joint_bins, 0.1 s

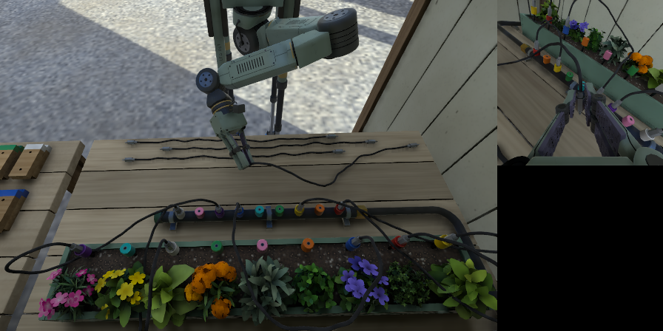R joints -46 114 93 138 -47 -102 41, 720 -33 137, 81 38 -44, 54 -78 32, 14. Torso joints 595. Base. Camera 1123 -18 716, -56 -1 -83, 1 100 -2

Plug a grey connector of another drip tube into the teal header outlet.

128 124 142 123 156 130 140 1 128 128 128 128
